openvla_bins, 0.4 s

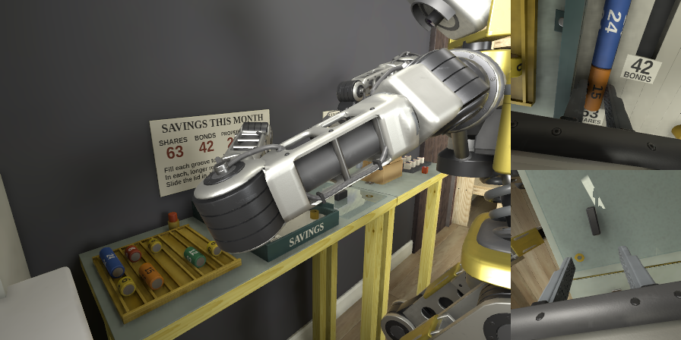R 284 -24 863, 6 97 25, -65 -15 74, 61. L 3 130 650, 1 95 31, 77 -21 60, 24. Base. Camera 1125, -5 -97 -25

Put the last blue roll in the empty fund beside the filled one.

128 128 128 128 128 128 141 128 128 128 128 128 128 91 128 128 128
